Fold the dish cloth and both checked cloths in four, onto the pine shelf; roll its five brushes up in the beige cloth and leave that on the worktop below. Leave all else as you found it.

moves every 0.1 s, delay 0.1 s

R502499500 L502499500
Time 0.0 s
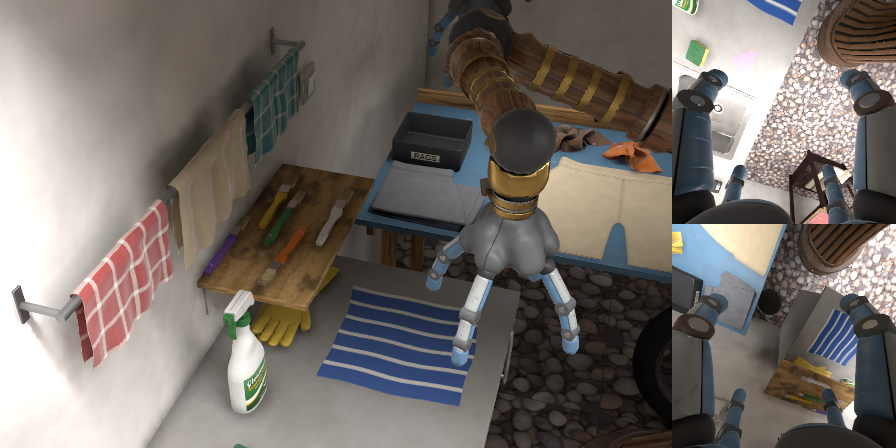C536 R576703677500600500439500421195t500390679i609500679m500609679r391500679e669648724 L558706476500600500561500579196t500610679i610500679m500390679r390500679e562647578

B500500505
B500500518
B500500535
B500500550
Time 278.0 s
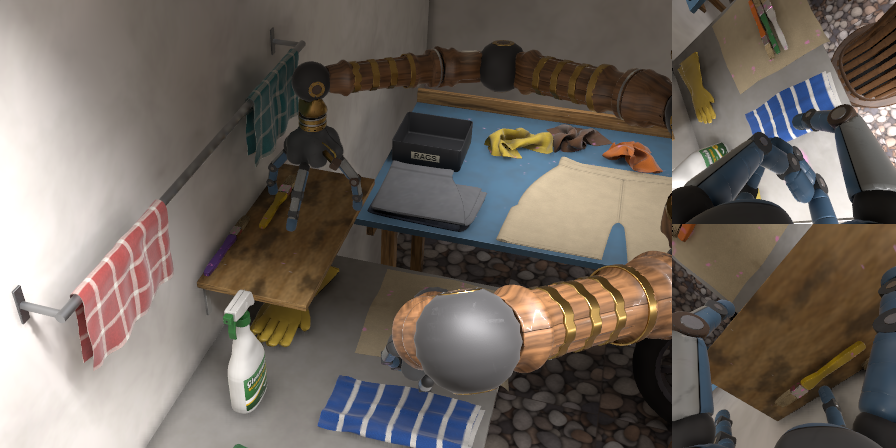C536 R487766639500600500405500532180t500401679i645500658m500600679r354500658e589698660 L537779520501588547600500498038t500530675i473500610m500473679r512500639e536652405

hold
R502499500
hold
hold
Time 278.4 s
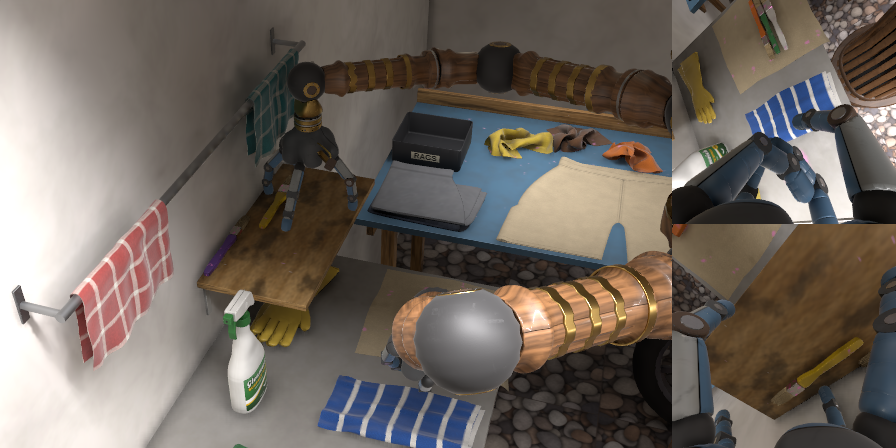C536 R484766640499600500405499532180t500401679i645500658m500600679r354500658e588698659 L538779520501588547600500498038t500530675i473500610m500473679r512500639e536652405

hold
R501501501
R501503501
R501504501
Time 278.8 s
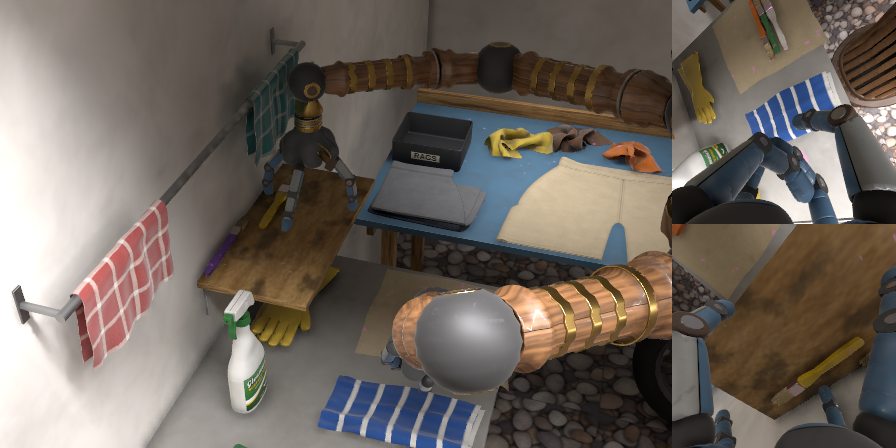C536 R484767641499600500405499532180t500401679i645500658m500600679r354500658e588698659 L538779520501588547600500498038t500530675i473500610m500473679r512500639e536652405

R501504501
R502505501
R502505501e497500497
R501504502
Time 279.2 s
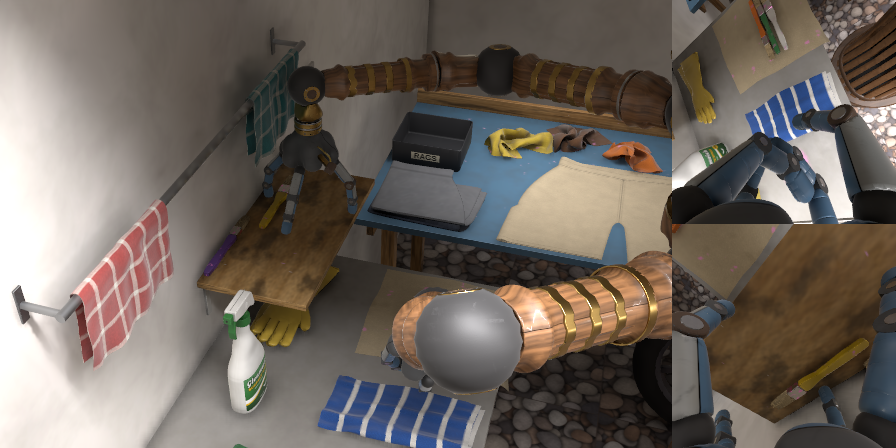C536 R484769641499600500405499532180t500401679i645500658m500600679r354500658e588699659 L538779520501588547600500498038t500530675i473500610m500473679r512500639e536652405

R501504502
R501505501
R501504501
hold
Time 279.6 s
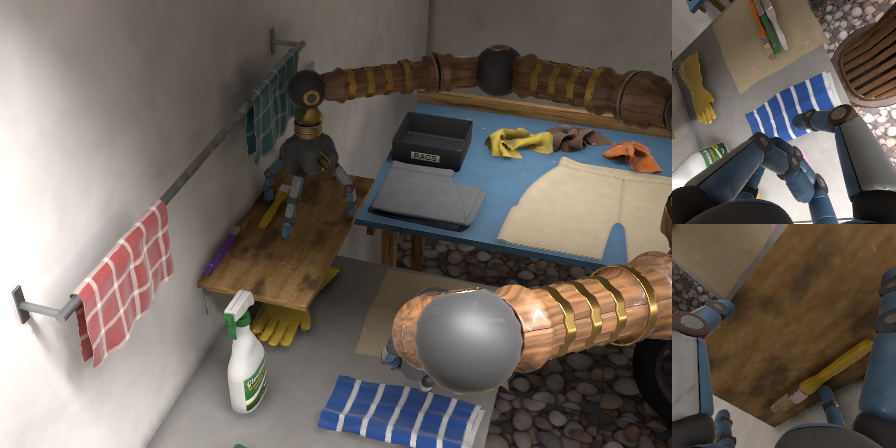C536 R484772642499600500405499532180t500401679i645500658m500600679r354500658e588700659 L538779520501588547600500498038t500530675i473500610m500473679r512500639e536652405

hold
R502499500
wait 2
Rt500501500m500498500
Rt500507500m500492500
R502499500t500511500m500488500
Rt500510500m500488500
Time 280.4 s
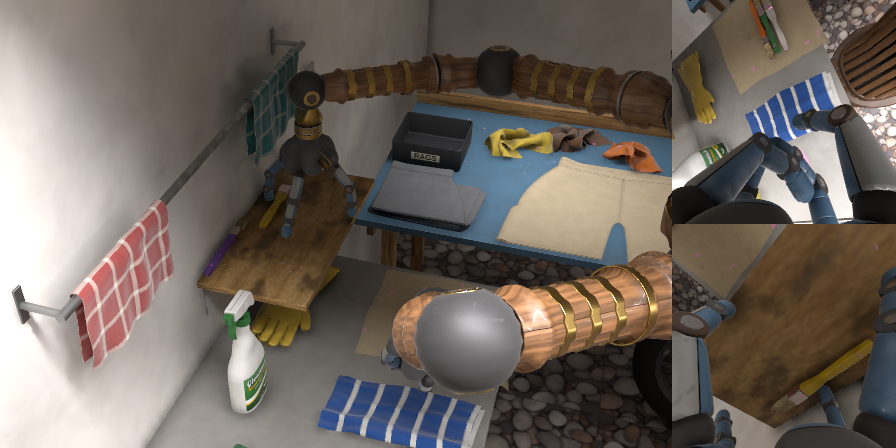C536 R484772642499600500405499532178t500401679i645500658m500599679r354500658e588700659 L538779520501588547600500498038t500530675i473500610m500473679r512500639e536652405

Rt500507500m500488500
Rt500504500m500487500
Rt500505500m500487500
Rt500506500m500487500
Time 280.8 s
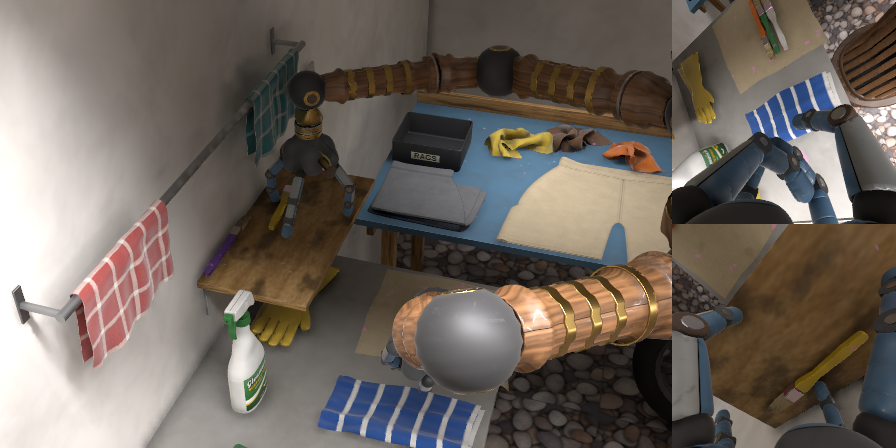C536 R484772642499600500405499532150t500413679i645500658m500583679r354500658e588700659 L538779520501588547600500498038t500530675i473500610m500473679r512500639e536652405

Rt500508500m500488500
Rt500509500m500488500
Rt500509500m500488500
Rt500508500m500488500
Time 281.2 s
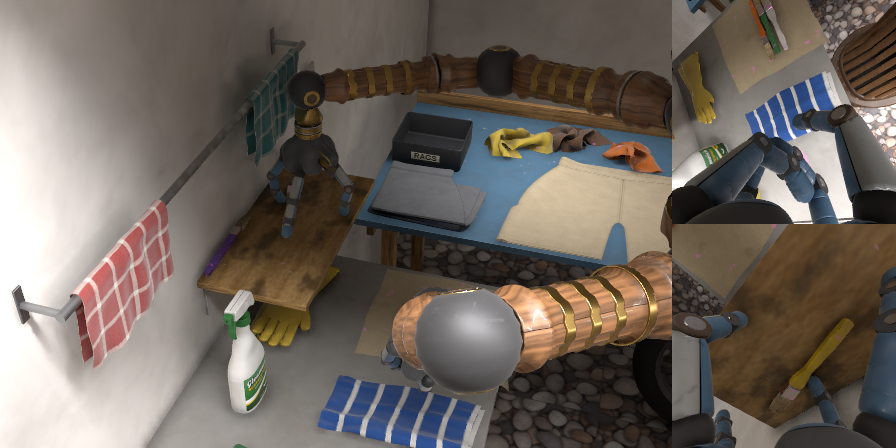C536 R484772642499600500405499532127t500421679i645500658m500568679r354500658e588700659 L538779520501588547600500498038t500530675i473500610m500473679r512500639e536652405

Rt500508500m500488500
Rt500511500m500488500
Rt500512500m500488500
Rt500512500m500495500
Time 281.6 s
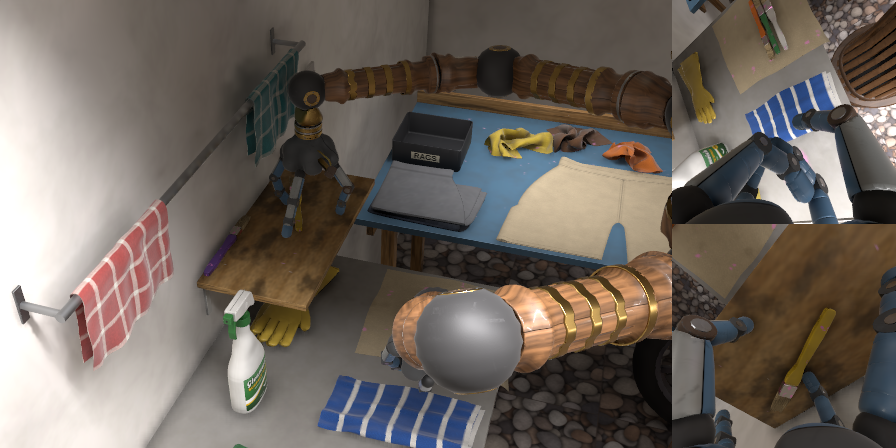C536 R484772642499600500405499532103t500432679i645500658m500554679r354500658e588700659 L538779520501588547600500498038t500530675i473500610m500473679r512500639e536652405

Rt500512500m500495500
Rt500512500m500496499
Rt500513499
Rt500502499i499500501m500495499r501500501
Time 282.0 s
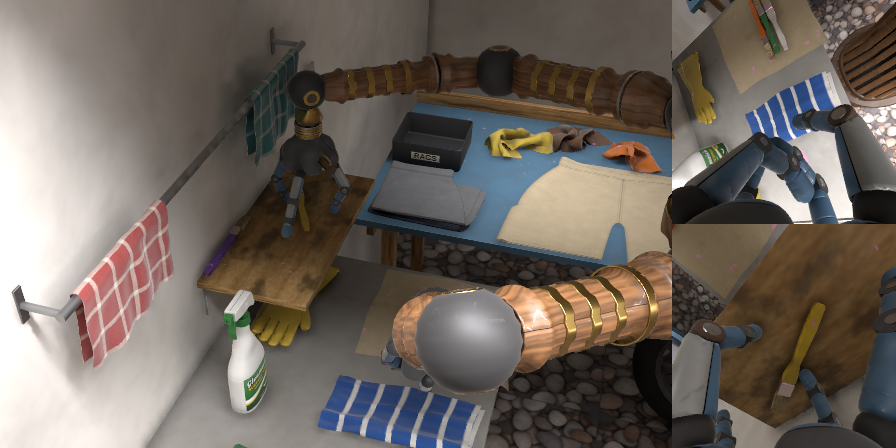C536 R484772642499600500405499532081t500446679i645500658m500547679r354500658e588700659 L538779520501588547600500498038t500530675i473500610m500473679r512500639e536652405

Rt500505498i494500505m500490496r505500504
Rt500504499i492500506r507500506
Rt500505499i492500506m500493497r508500506
Rt500501500i505500496m500506502r496500496
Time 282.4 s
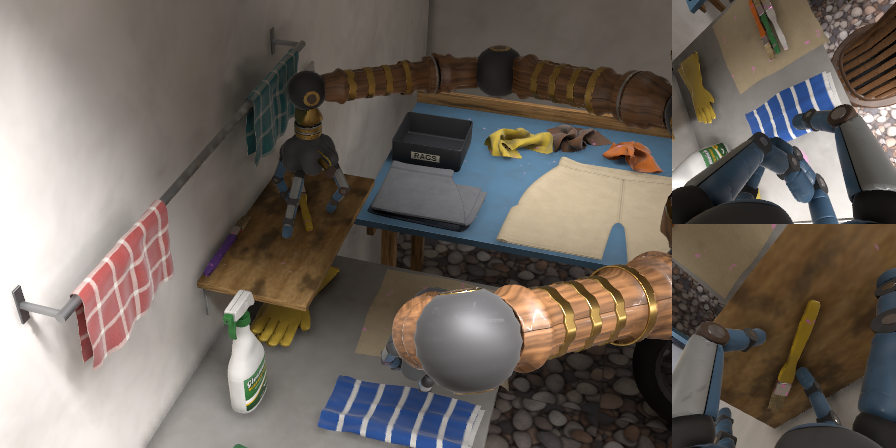C536 R484772642499600500405499532065t500454678i641500661m500539675r358500661e588700659 L537779520501588547600500498038t500530675i473500610m500473679r512500639e536652405

R502499499i507500495
hold
R502499500i502500498
R503499500
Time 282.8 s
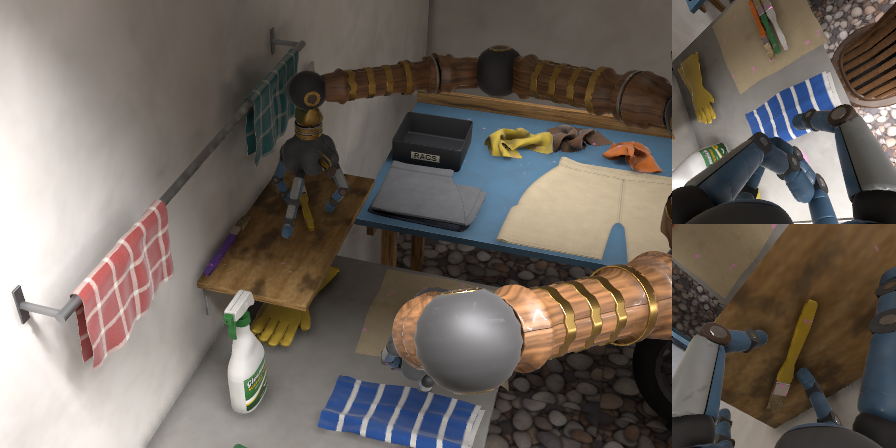C536 R484772642499600500405499532069t500455677i646500658m500543677r355500658e588700659 L538779520501588547600500498038t500530675i473500610m500473679r512500639e536652405

R503499499
R503499499i504500496
R503499499i505500496
R504499499
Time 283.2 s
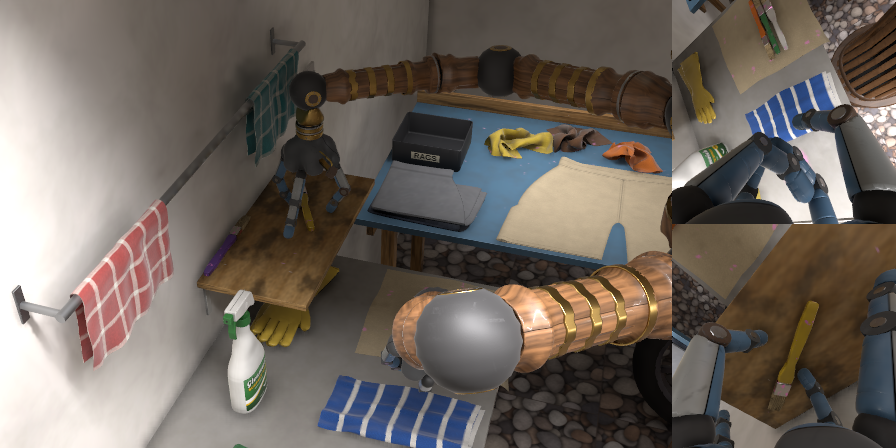C536 R484772642499600500405499532069t500455677i642500661m500544677r354500657e589700660 L538779520501588547600500498038t500530675i473500610m500473679r512500639e536652405

hold
R503499500i501500499
R504499499
R504499499
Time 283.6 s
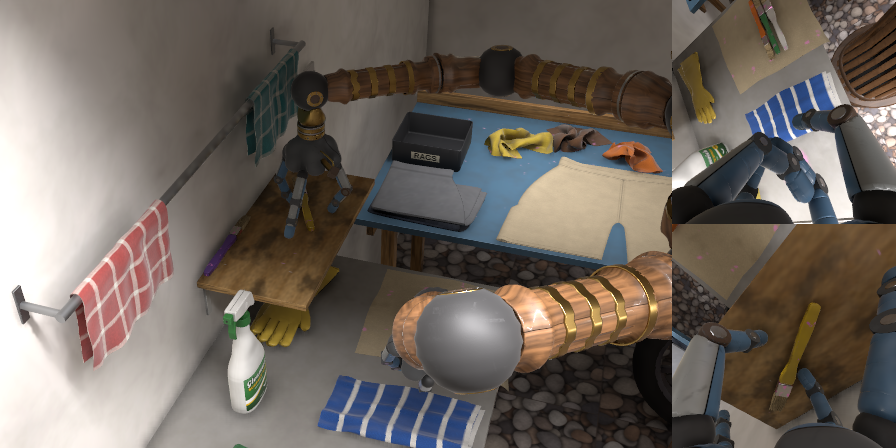C536 R485772641499600500405499532069t500455677i646500657m500544677r354500657e590700660 L538779520501588547600500498038t500530675i473500610m500473679r512500639e536652405

R503499499
R504499499
R504499499
R504499499
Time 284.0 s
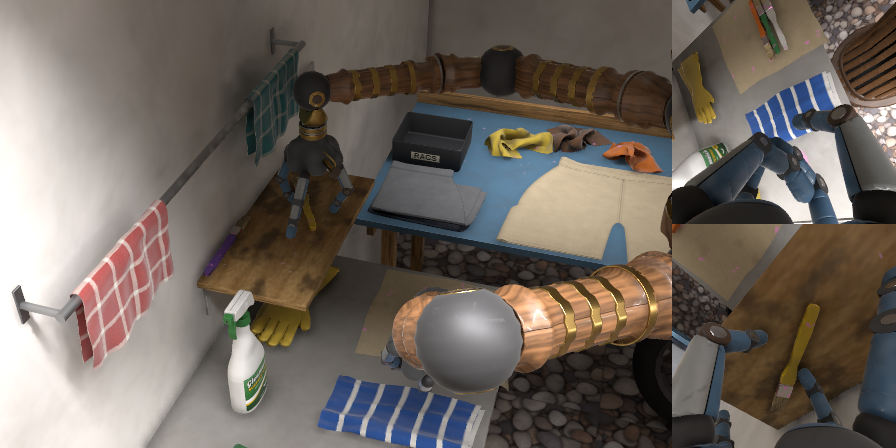C536 R486772641499600500405499532070t500455677i646500657m500544677r354500657e590701661 L538779520501588547600500498038t500530675i473500610m500473679r512500639e536652405

R504499499
R504499499
R504499499
R504499499
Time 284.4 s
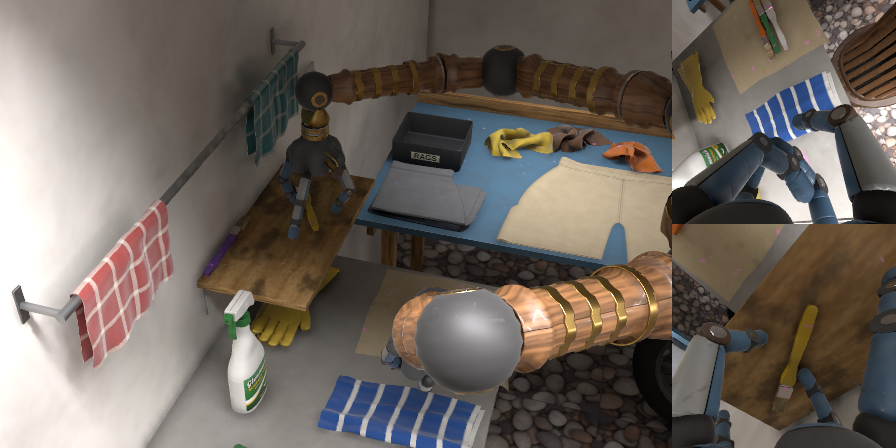C536 R487772641499600500405499532070t500455677i646500657m500544677r354500657e591701662 L538779520501588547600500498038t500530675i473500610m500473679r512500639e536652405

R504499500
R504499500
R504499499
hold
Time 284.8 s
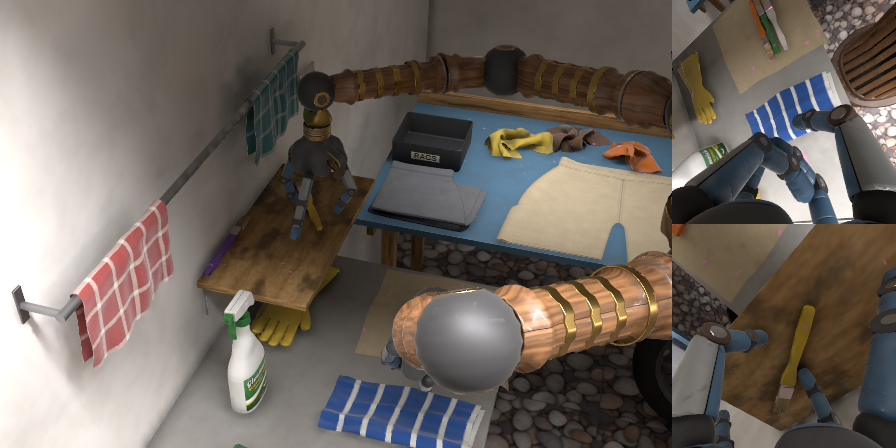C536 R489772640499600500405499532070t500455677i646500657m500544677r354500657e592701662 L538779520501588547600500498038t500530675i473500610m500473679r512500639e536652405

R503499499
R504499499
R504499499
R504499499
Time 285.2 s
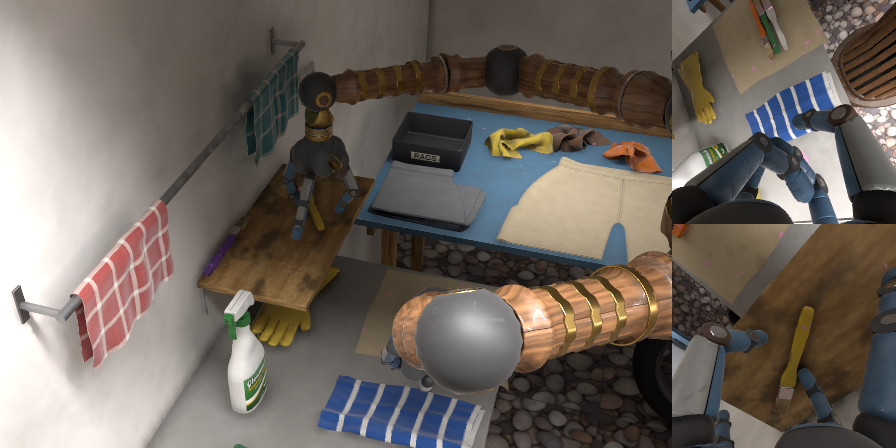C536 R489772640499600500405499532070t500455677i646500657m500544677r354500657e593702663 L538779520501588547600500498038t500530675i473500610m500473679r512500639e536652405

hold
R503499499
R503499499
R503499500
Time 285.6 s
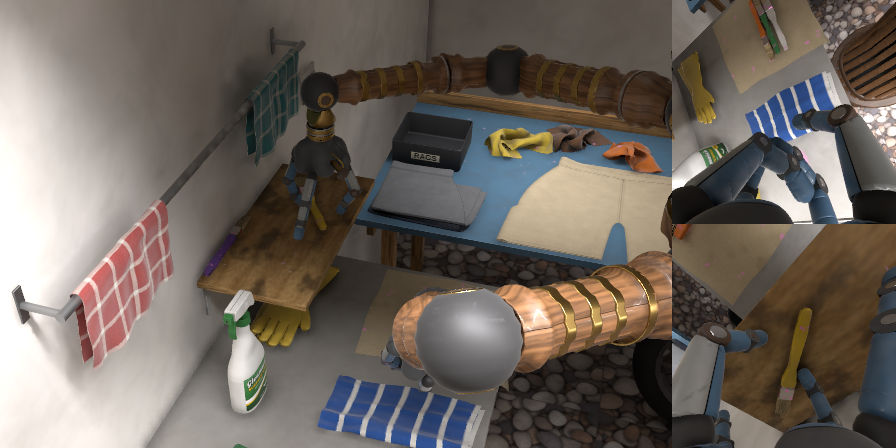C536 R490772639499600500405499532070t500455677i646500657m500544677r354500657e593702663 L538779520501588547600500498038t500530675i473500610m500473679r512500639e536652405

R503499500
R503499499
R503499499
R503499500
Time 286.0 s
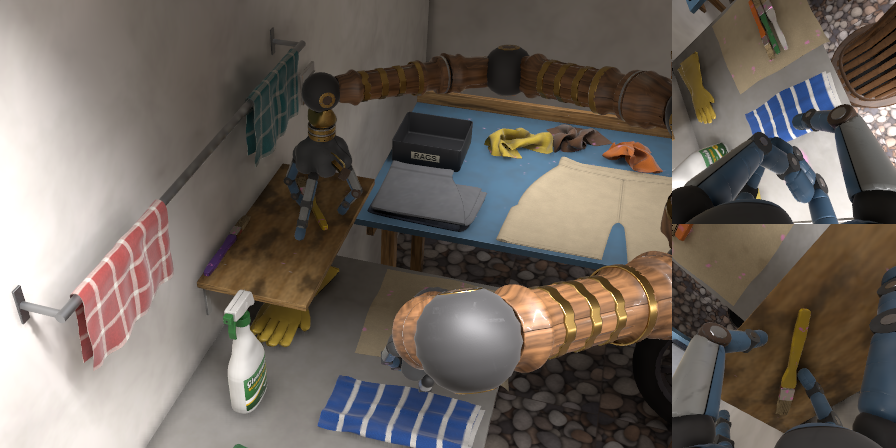C536 R491772639499600500405499532070t500455677i646500657m500544677r354500657e594702664 L538779520501588547600500498038t500530675i473500610m500473679r512500639e536652405

hold
R502499500
hold
hold
R500499501500497500500t500502498m500499498
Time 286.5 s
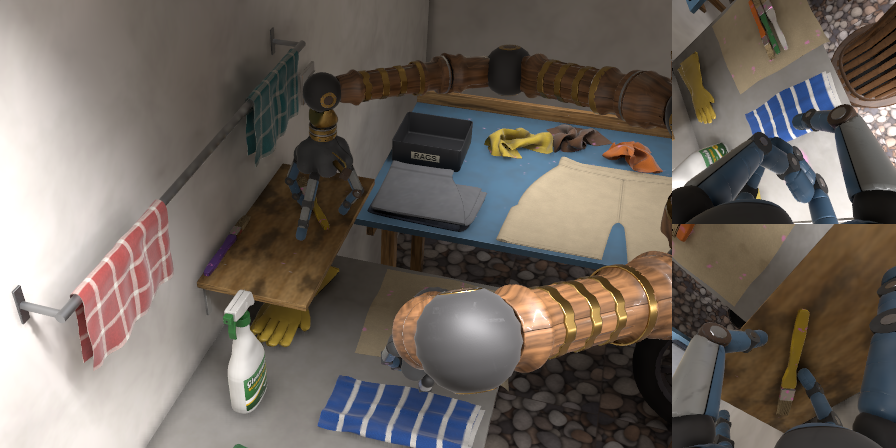C536 R491772639499600500405499532070t500455677i646500657m500544677r354500657e594702664 L538779520501588547600500498038t500530675i473500610m500473679r512500639e536652405

R499499502500493500500t500507491m500493490
R498499503500491500500t500511487m500488486e495496496
R498499504500489500500t500511488m500489488
R497499505500487500500t500510493m500489494
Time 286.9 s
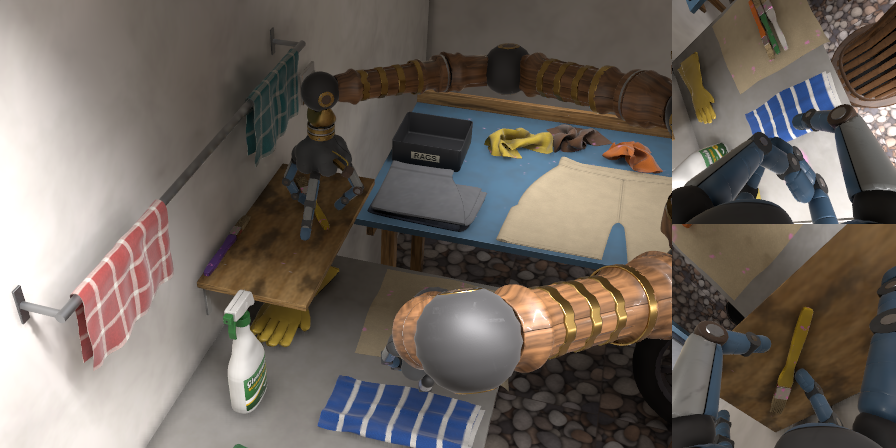C536 R490772640499600500402499521051t500464667i646500657m500535667r354500657e594701664 L538779520501588547600500498038t500530675i473500610m500473679r512500639e536652405

R497500506500486500500m500497498
R496499506500486500500m500495499
R496499506500486500500t500503500m500497500
R497499505500485501500t500498503m500498499
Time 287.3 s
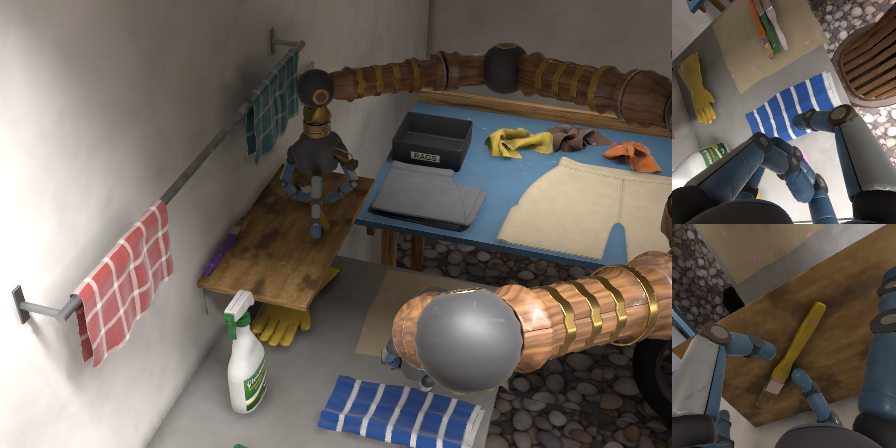C536 R489772643500600500400500502038t500472663i646500657m500529663r354500657e592700663 L538779520501588547600500498038t500530675i473500610m500473679r512500639e536652405

R497500505501486501500t500495502i497500503m500495498r503500503e493496495
R497500505501488500500t500497499i500499500m500499500r500499500
R497499505500489500500t500504498
R499499505500490500500t500507497i500499500m500500499r500499500
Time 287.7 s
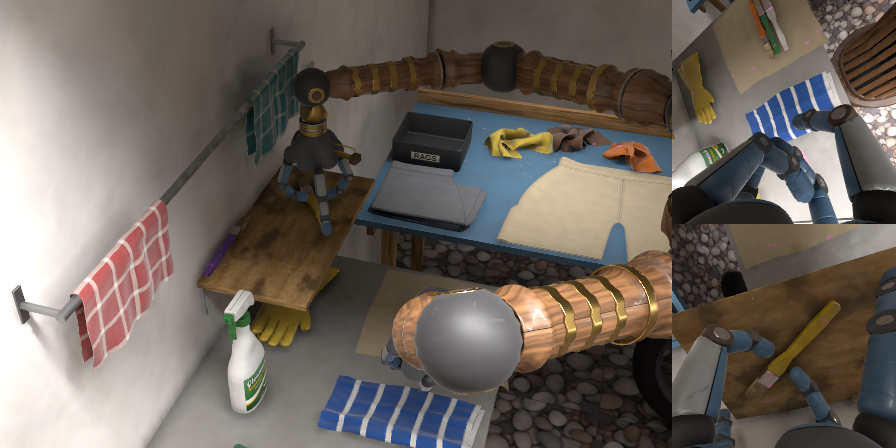C536 R486772646500600500402500478036t500469664i645500658m500525662r355500658e591699662 L538779520501588547600500498038t500530675i473500610m500473679r512500639e536652405

R499499503500492500500t500503500i501500499m500500501r499500499
Rt500500499m500499500
Rt500500501m500501501
hold
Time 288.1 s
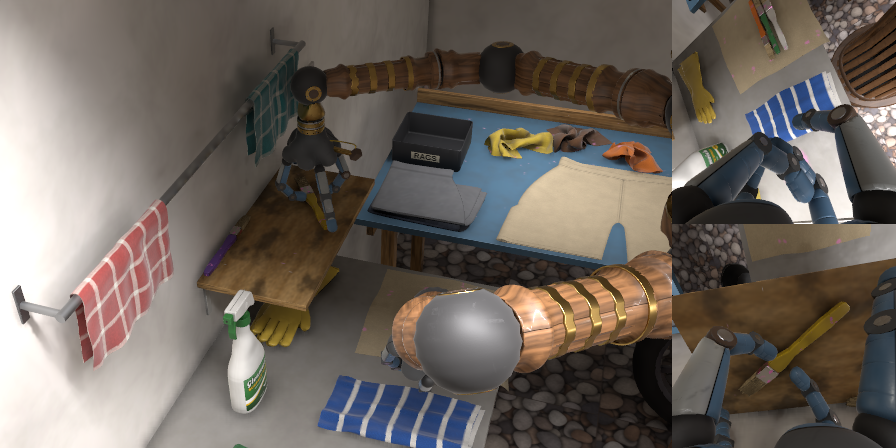C536 R485772647500600500405500469032t500474662i644499659m500525663r355500658e590699661 L538779520501588547600500498038t500530675i473500610m500473679r512500639e536652405

hold
R502500500i502500498
R502502500
R501504500
R501505500i503500497
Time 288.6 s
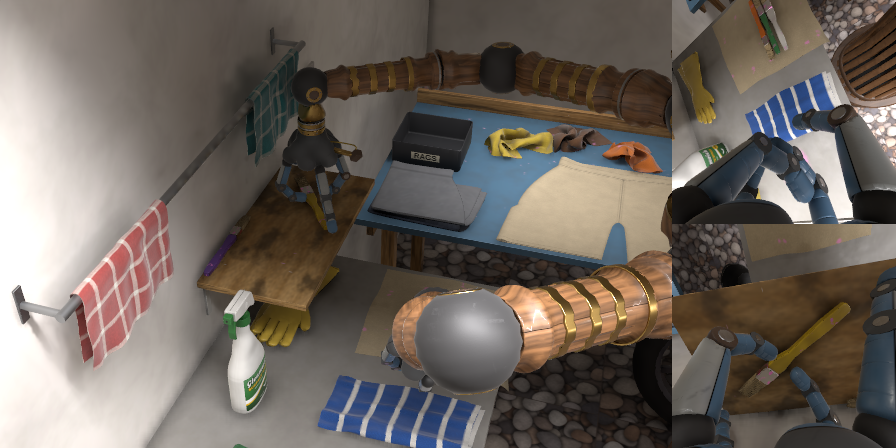C536 R485773647500600500405500470032t500474663i644500660m500526663r354500657e590699661 L538779520501588547600500498038t500530675i473500610m500473679r512500639e536652405

R502505499
R502505499
R502505500
hold
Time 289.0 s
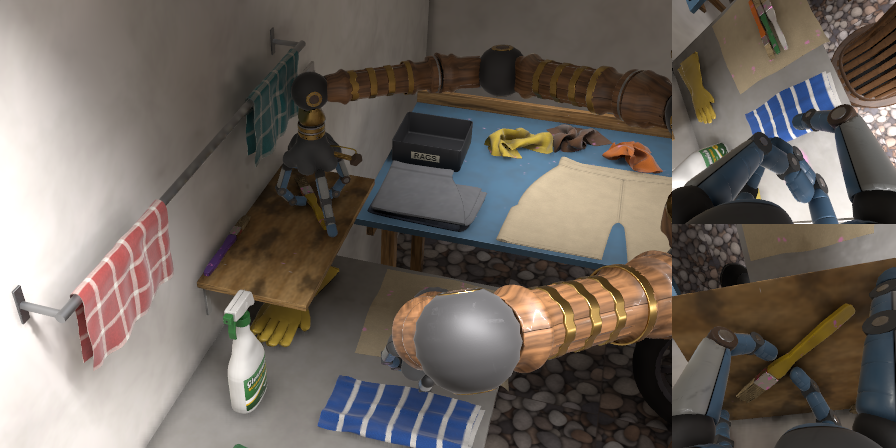C536 R486775647500600500405500470032t500474663i643500660m500526663r354500657e590700661 L538779520501588547600500498038t500530675i473500610m500473679r512500639e536652405

R501500500
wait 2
Rt500502500i503500498m500498500
Rt500505500m500495500
Rt500505500
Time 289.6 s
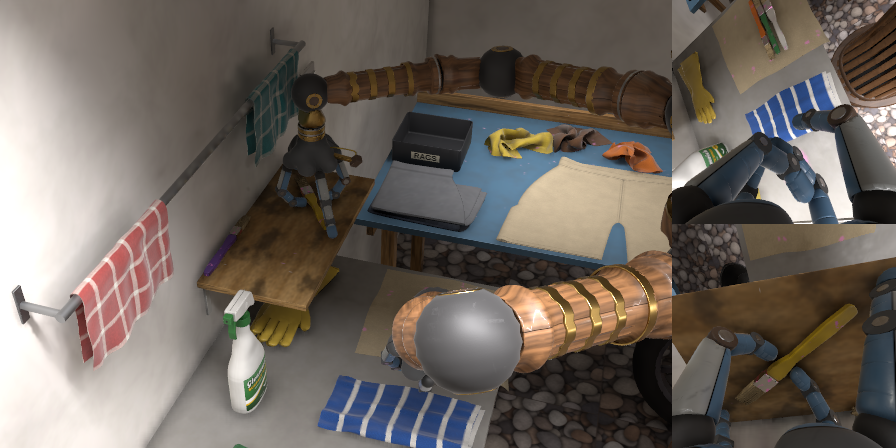C536 R485776647500600500405500470032t500474663i643500660m500526663r354500657e590701661 L538779520501588547600500498038t500530675i473500610m500473679r512500639e536652405

Rt500505500m500495500
Rt500505500m500495500
Rt500505500m500495500
Rt500501499m500499499
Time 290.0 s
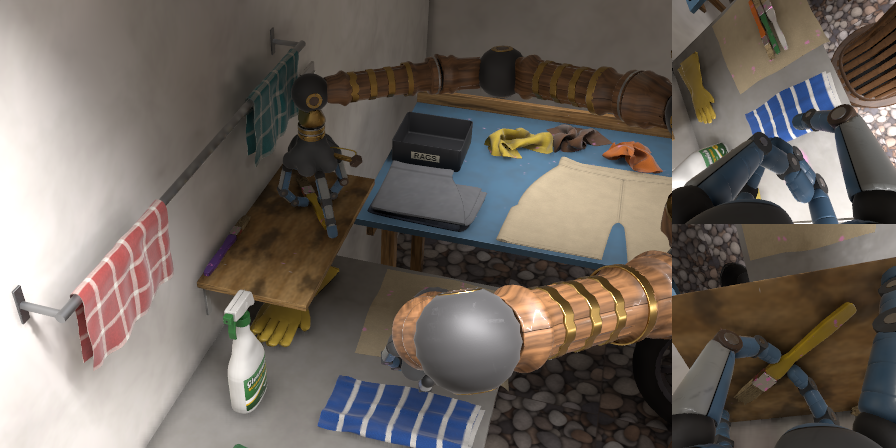C536 R485776647500600500405500470020t500481663i646500658m500520663r354500657e590701661 L538779520501588547600500498038t500530675i473500610m500473679r512500639e536652405

Rt500502498i498500502m500496497r502500502
Rt500503496i493500506m500494495r505500505
Rr508500506
Rt500504497i492500506m500494496r508500506
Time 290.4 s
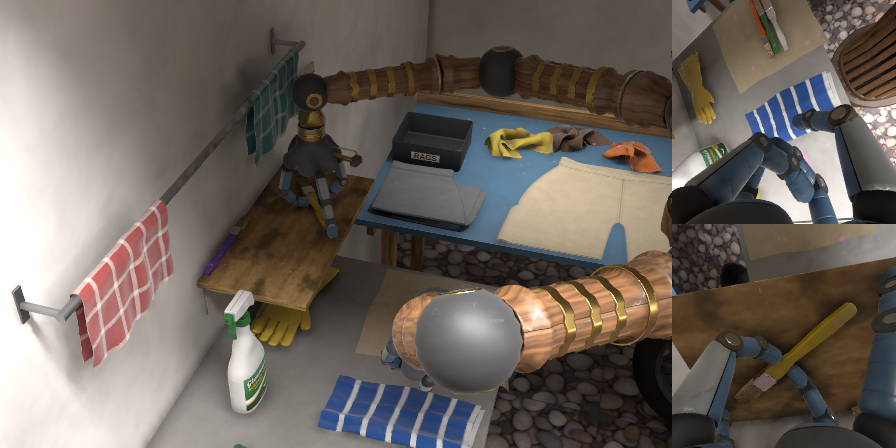C536 R485776647500600500405500470019t500482663i645500658m500520663r355500658e590701661 L538779520501588547600500498038t500530675i473500610m500473679r512500639e536652405

Rt500504498i492500506r508500506
Ri492500506r508500505
Ri492500505r508500505
Ri492500505r508500505
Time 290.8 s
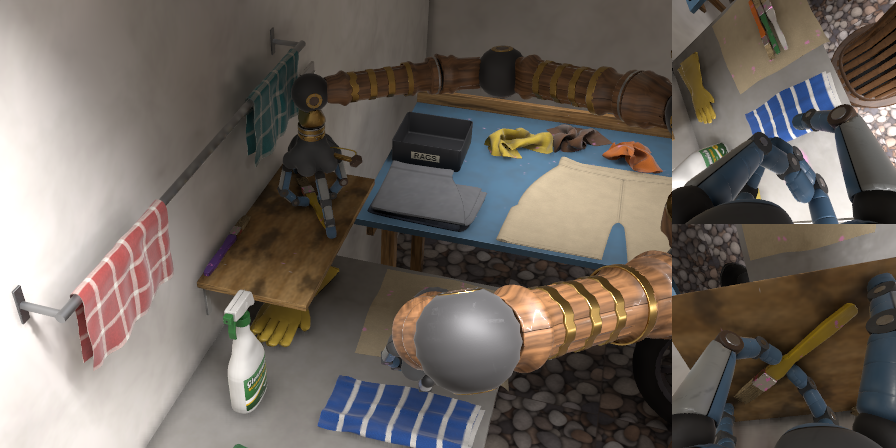C536 R485776647500600500405500470017t500482662i636500666m500519662r364500665e590701661 L538779520501588547600500498038t500530675i473500610m500473679r512500639e536652405

Ri492500505r508500505
Ri492500505r508500505
hold
Ri492501505r508500505
hold
R502500500
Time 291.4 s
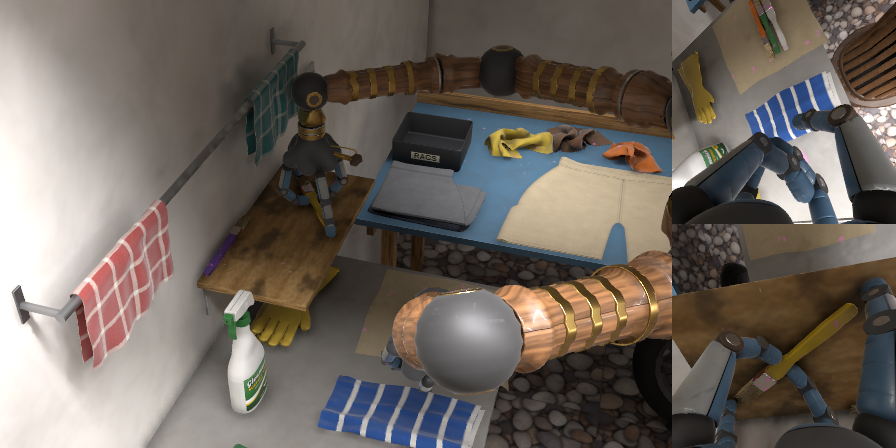C536 R485775647500600500405500470017t500482663i631500669m500519662r369500668e590701661 L538779520501588547600500498038t500530675i473500610m500473679r512500639e536652405

R502498500i492500505r508500505
R501496500i492500505r508500505
R501494500i491500505r509500505
R502492499i492500504r509500504
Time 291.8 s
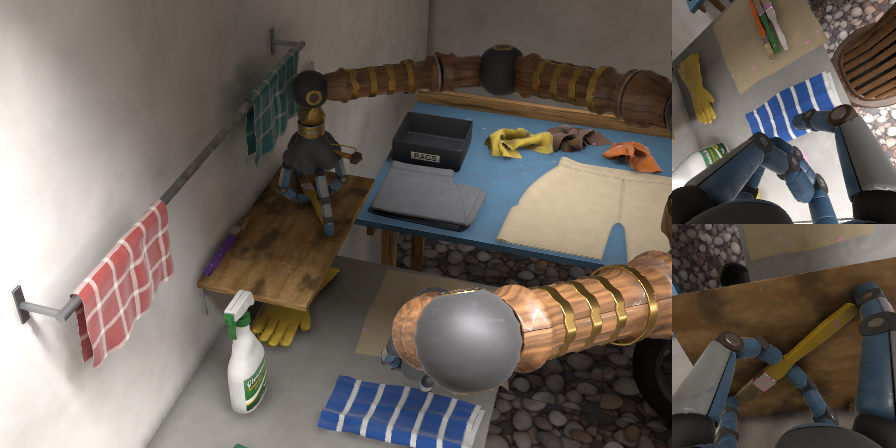C536 R485774647500600500405500470017t500482663i625500673m500519662r376500673e590700661 L537779520501588547600500498038t500530675i473500610m500473679r512500639e536652405

R502490499r508500504e497493498
R502490500i495500502
R502491500t500502499i496500502m501496498r500500501
R501492500i499500500r497500499
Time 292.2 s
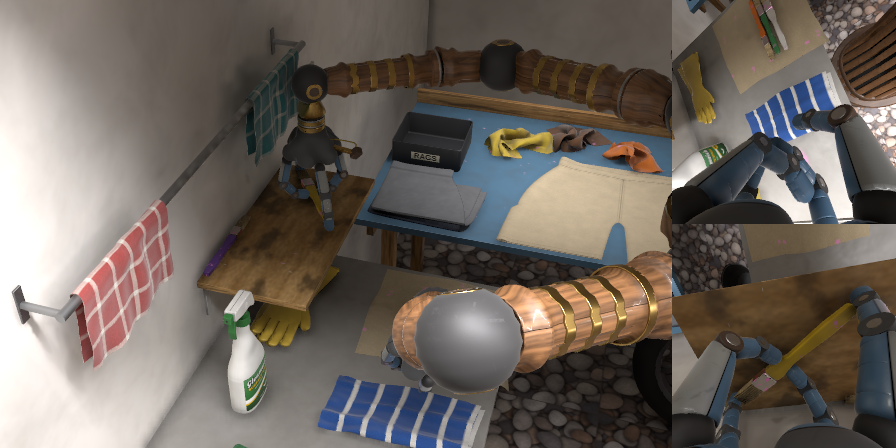C536 R485771647500600500405500470017t500482663i621500675m500519662r383500676e590698661 L538779520501588547600500498038t500530675i473500610m500473679r512500639e536652405

R501494500i502500499r495500498
R501496500t500503498i503500499r495500497
hold
hold
